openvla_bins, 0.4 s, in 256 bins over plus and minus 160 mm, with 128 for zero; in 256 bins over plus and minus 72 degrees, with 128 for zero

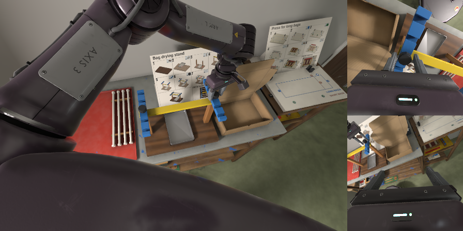R 578 170 363, -21 -33 92, 97 9 25, 110. L 177 -87 667, 0 50 87, -88 42 -24, 43. Base. Head 17 60. Camera 806, 0 -50 -87

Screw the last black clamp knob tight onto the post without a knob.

128 128 128 128 128 128 255 128 128 128 128 83 50 100 128 128 128 128 128
